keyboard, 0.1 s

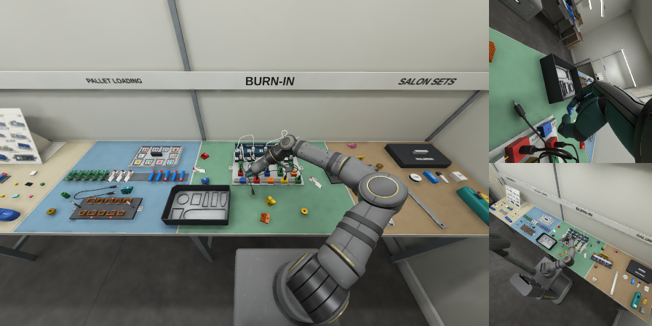R 34 582 449, -30 93 22, -86 -16 -49, 9, tips 14 24 91, 15 55 92, 6 37 62. Base. Head 0 48. Camera 699, 0 74 67, 100 0 0

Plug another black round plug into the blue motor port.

> f3 k3 e2 l2 x1
